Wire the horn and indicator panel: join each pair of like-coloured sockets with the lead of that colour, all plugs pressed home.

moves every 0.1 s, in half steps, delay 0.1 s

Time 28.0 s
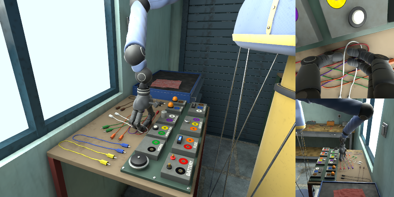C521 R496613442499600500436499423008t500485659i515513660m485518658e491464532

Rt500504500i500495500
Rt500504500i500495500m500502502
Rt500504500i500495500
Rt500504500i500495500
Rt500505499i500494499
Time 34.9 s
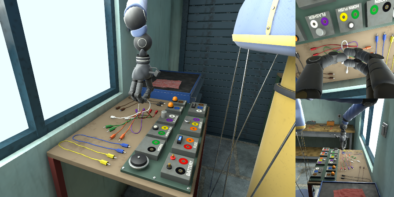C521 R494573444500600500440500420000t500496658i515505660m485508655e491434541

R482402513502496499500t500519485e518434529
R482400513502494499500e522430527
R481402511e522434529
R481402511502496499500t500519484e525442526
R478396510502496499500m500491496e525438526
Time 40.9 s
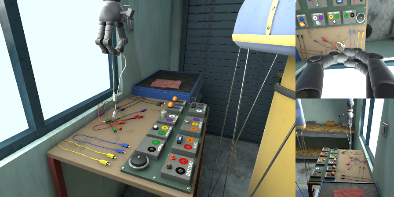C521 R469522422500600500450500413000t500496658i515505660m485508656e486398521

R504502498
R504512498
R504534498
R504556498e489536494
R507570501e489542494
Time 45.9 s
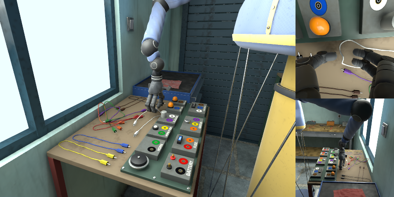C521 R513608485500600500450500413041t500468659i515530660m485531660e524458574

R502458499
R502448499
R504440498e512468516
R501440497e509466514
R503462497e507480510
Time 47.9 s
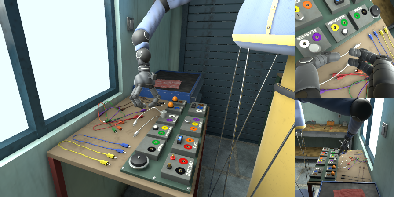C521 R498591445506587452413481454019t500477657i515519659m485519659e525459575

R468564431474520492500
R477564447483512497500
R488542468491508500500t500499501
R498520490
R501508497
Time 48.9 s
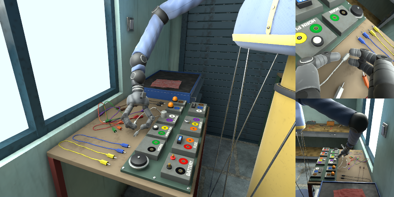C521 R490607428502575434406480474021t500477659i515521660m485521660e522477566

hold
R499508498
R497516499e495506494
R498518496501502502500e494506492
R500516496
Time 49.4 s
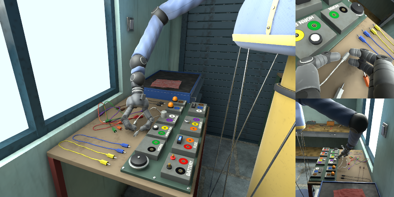C521 R489611428502575434406480474021t500477659i515521660m485521660e521478565

R500510496500500500500
R501504497
hold
hold
Rt500505500i500495500m500496501
hold
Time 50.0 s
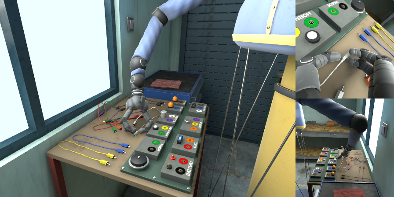C521 R489612427502575434406480474019t500478659i515520660m485520660e521479564

Rt500505500i500495500m500496501
Rt500504500i500495500m500495500
Rt500503500i500495500m500495500
Rt500503500i500495500m500495500
Rt500504500i500495500m500495500
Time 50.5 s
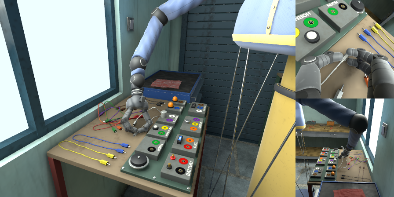C521 R489612427501575434406479474008t500485659i515513660m485517660e521479564

Ri500495500m500495500
Rt500502497i500498498m500496498
Rt500509493i500493495m500490495
Rt500516487i500488491m500484490
Rt500518487i500488492m500482490
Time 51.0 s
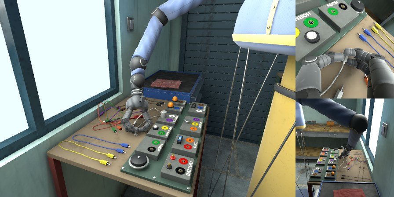C521 R489612427501575434406479474000t500488657i515503655m485517660e521479564

Rt500518488i500490495m500479489
Ri500492496
Rt500518489m500477488
Ri500492495
hold
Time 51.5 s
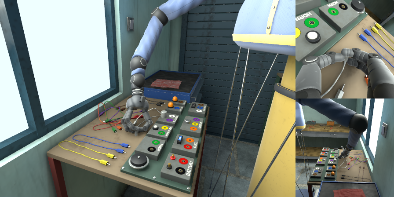C521 R489612428501575434406479474000t500489657i515500655m485518660e521479564

R501494497
R504478498
R511452504498498505500m500476487
R523424511496496515500t500514491i500494496m500478488
R535416519496492530500t500511493i500496498m500481490e553456562
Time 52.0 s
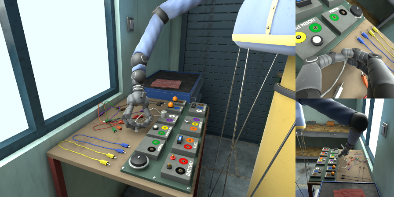C521 R490605428499575434407476474000t500490658i515500656m485518661e523477567

R547426525497486550500t500509495i500498499m500483491e571464568
R552442527498482563500t500511493i500497498m500482490e586482566
R549458526502480565500t500514492i500495497m500480489e587494559
R545470526508482565500t500516490i500493496m500479488e576502544
R544480524513482562500t500518488i500492494m500477486e564506534
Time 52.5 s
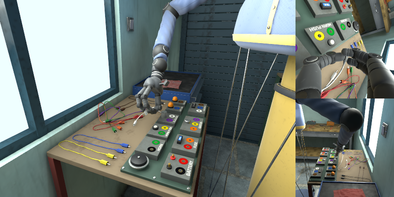C521 R501588436473568432435435460000t500489659i515501657m485517662e542469584

R544484524518482558500t500519486i500490493m500475485e556510525
R542488525523484555500t500520486i500489492m500474484
R541490523529486553500
R541494523533486547500
R539496522535486543500
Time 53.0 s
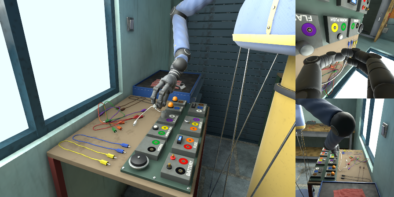C521 R513584444449562441486426434000t500490659i515500657m485517662e557474590

R536498521539486541500
R535500519543486535500e514538491
R534500517543488531500e510546484
R533502518544490528500e513556481
R533504518546490523500
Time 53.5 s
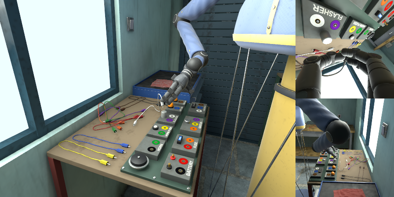C521 R521584450437564456514454412000t500490659i515500657m485517662e561483588

R531506514544490519500
R530508513543492517500
R529510515544492515500
R529514515543494511500e521588455
R523518511533496509500
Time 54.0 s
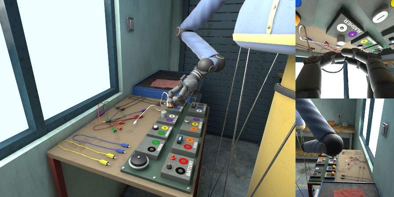C521 R530587457430568478529499404000t500490659i515500657m485517662e567506578

R519522507525498506500t500519487m500473483e531556472
R518522505520498504500e555546486
R520522506519498502500e574542494
R516520506514500502500e569530497
R507514501t500517489i500491494m500474484e543510502
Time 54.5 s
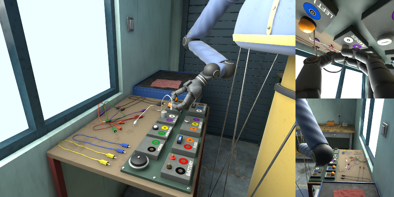C521 R534594460429569489531518407000t500490659i515500657m485517662e581519574

R503508497t500515491i500493495m500477485e523500507
R501504497t500511494i500496497m500479488e518496509
Rt500508496i500499499m500482490e513492509
hold
Rt500509495i500498498
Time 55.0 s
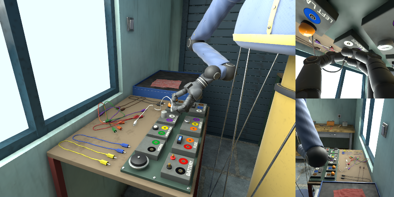C521 R534595460428569490531518407000t500488660i515500658m485516662e586520574

hold
hold
R506502499510490508500e521498508
R509504500517482514500e540498510
R509502500513488509500t500511493i500497497m500483489e530496513
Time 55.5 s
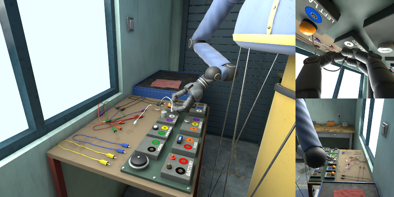C521 R535596460426566489536526410000t500488660i515500658m485516662e591521575

hold
Rt500510494i500498498m500483490
hold
hold
R502502499
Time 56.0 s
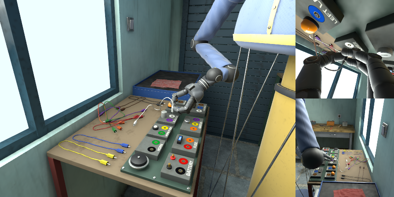C521 R535596460425565489537528412000t500488660i515500658m485516662e592521575

R502506499500500500500e513492509
R502508499e520492510
R504508498e518492509
R503506497e517494508
Re517494508
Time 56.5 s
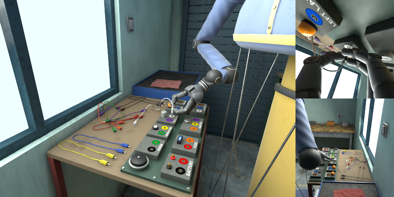C521 R535599460425565489537528411000t500488660i515500658m485516662e597521575

R501500497e515492509
R502502499e518492509
R502502499e518492509
R504502498e517494508
Re517494508
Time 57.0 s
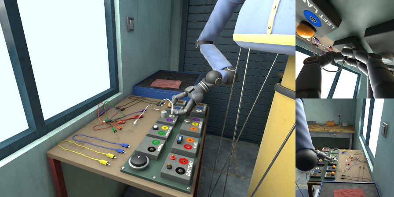C521 R535600460425565489537528412000t500488661i515500658m485516661e602521575

R501502497
R503504497e510494507
R501504497
R502502499t500511493i500497497
Rt500510493i500498498m500485491
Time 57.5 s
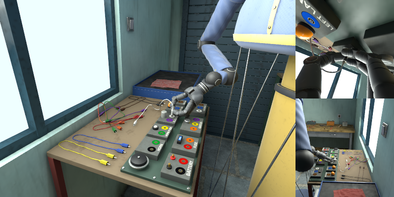C521 R535601460425565489537528412000t500488661i515500658m485515661e604522575

Rt500513492i500496497m500483490
Rt500515490i500494496m500481489
Rt500519485i500492494m500481491
R504500498502500495500t500521483i500491493m500479489
R504502498502500490500t500523481i500489492m500478488
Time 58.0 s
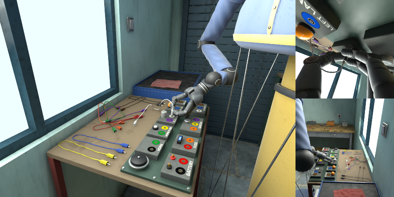C521 R535601460425566489537528412000t500488661i515500657m485516661e604522575

R502502499502500490500
R502502499t500523482m500476487
R502504499500500496500
R502506499502500495500
R502506499502500495500
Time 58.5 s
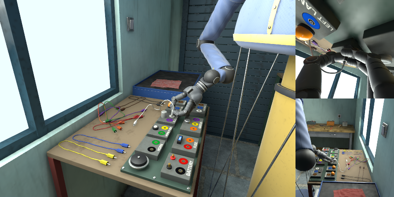C521 R535602461430571490539526412000t500489660i515499657m485516662e602521576

R503506497501500493500
R503508497501500493500
R504510498502498495500
hold
hold
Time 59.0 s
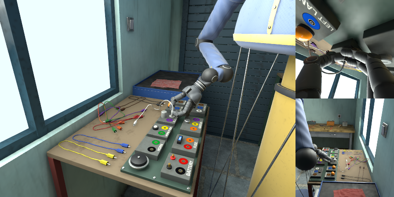C521 R535602460434574490540524412000t500489660i515499657m485516662e601519577

R505504497t500518487i500492494m500481490
R505500497t500506496i500497498m500493497
R505500497503500501500t500499500i500501500m500501500
R505498497502500499500t500498500i500502500m500502500
R503494497501500493500t500497500i500504500m500504500
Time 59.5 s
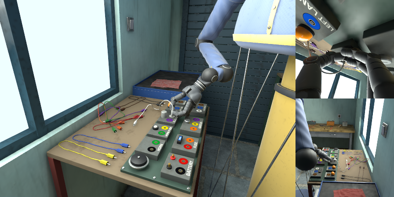C521 R535602460434575490540524412000t500488660i515499658m485516662e601520577

R500492496498500486500t500496500i500505500m500505500
R498492496497500484500t500491499i500516501m500508499
R501492497498500486500t500493499i500516502m500504499
R500492496499500487500t500496499i500513502m500499499
R502492495499500487500m500496499
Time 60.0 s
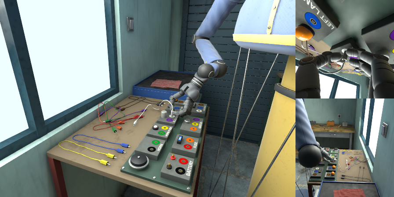C521 R535601460444582489543517411018t500479659i515516659m485523661e594513581

R502492495497500488500i500503501
R501494493497498488500e453438533
R503494497499498487500
R504492494496500486500e446432527
R506494493496500486500e445434523
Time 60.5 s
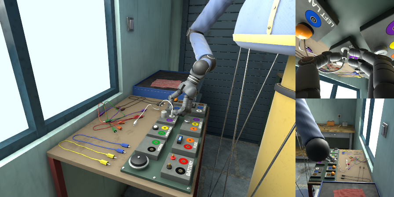C521 R535600460453587488544512411018t500479659i515519660m485520660e586504585

R506494495498498486500e447442518
R508496494498498486500e450454512
R506496499498500486500e449460504
R505496502498500486500
R504496500498498486500
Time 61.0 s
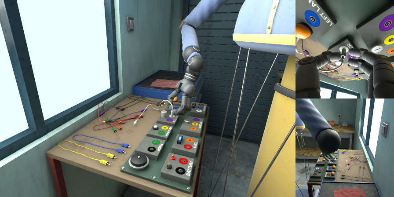C521 R535599459462592487545505411018t500479659i515519660m485520660e572493588

R504496500499500483500e450486492
R503496501500500485500
R500496500500500485500
R501496497500500485500
R501496497500500485500
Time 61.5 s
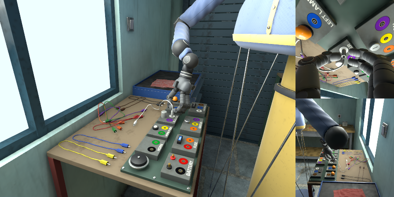C521 R535598459473595484545498411018t500479659i515519660m485520660e562491585

R501496497500500485500
R500492496499500478500
R497488495497500466500e458492486
R496488495497500464500
R498492496499502478500
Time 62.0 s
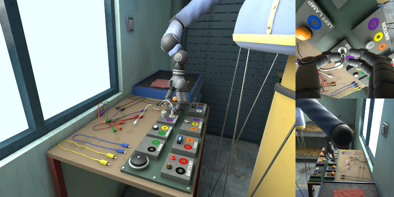C521 R534596459497598482543484411018t500479659i515519660m485520660e551489580

hold
hold
hold
hold
hold
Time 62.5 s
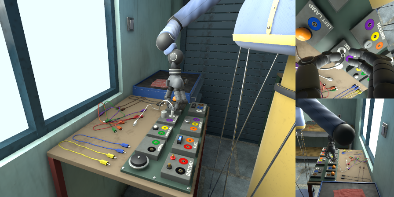C521 R535596458500598482542483411018t500479659i515519660m485520660e549489580

R499494494499498498500
R498492490
R499496489
R502502495
R504506498
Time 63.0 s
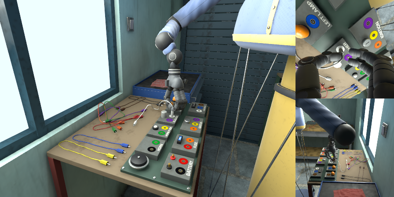C521 R534596457501598481542482411018t500479659i515519660m485520660e548490579

R504508498
R501508497
R501508497
R502508499
R504508498
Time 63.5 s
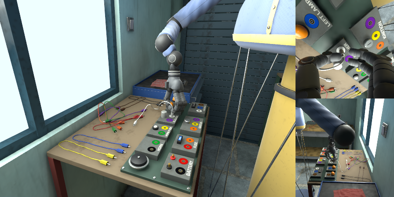C521 R534598457501598481542483411016t500481657i515519660m485520660e549491578

R503508497
R503508497t500497503
Rt500496504
R503506497t500495505
hold
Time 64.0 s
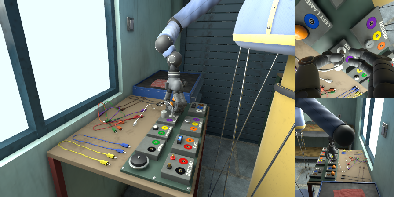C521 R534599457501598481542483411016t500481656i515519660m485520660e549491578

Rt500495506
Rt500494506
R504508498498500501500
R504512498498502501500t500494506
R504514498t500493507
hold
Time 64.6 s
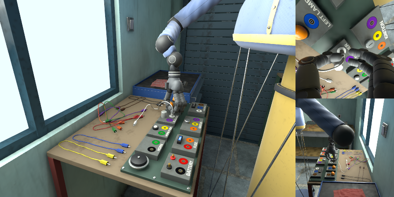C521 R534599458500598481542483411015t500481656i515519660m485520660e550491579

R505514496497500499500t500491508
Rt500491509
R505512496t500490510
Rt500489510
R505512496t500489510
R504504498t500488511
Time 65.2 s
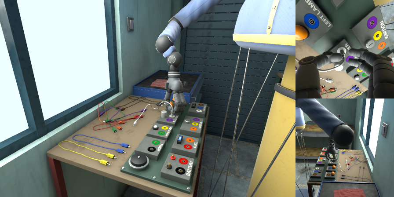C521 R534599458500598480542482411015t500482656i515519660m485520660e550491579

R503498501t500487511
R501500502t500487510
R502502499t500495503
Rt500506494
Rt500509492
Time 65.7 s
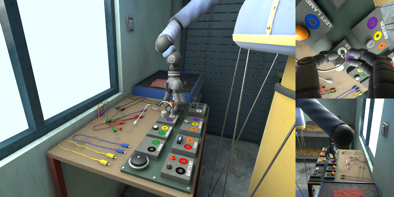C521 R534599458501598480542481411026t500471666i515519660m485520660e551490580

R502494499
R500486500501500502500
R498476501
R497468503
R504460505503500501500
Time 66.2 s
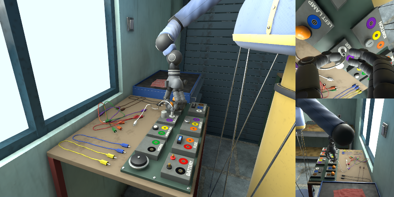C521 R533595459500598480542482411018t500479659i515519660m485520660e550488581

R529454506506500499500
R554452506509500500500
R553458504509500500500
R539468504508500498500
R532472503508500498500
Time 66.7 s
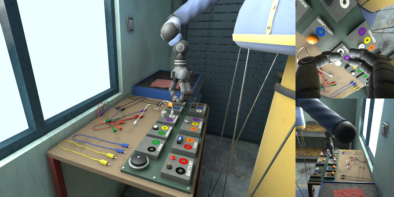C521 R542584461499599485542487410018t500479659i515519660m485520660e547486580

R531472501508500498500e469490486
R522472501506502499500e465474490
R490470498498516496500e492462512
R460476494490534493500e527460534
R444490493484550490500
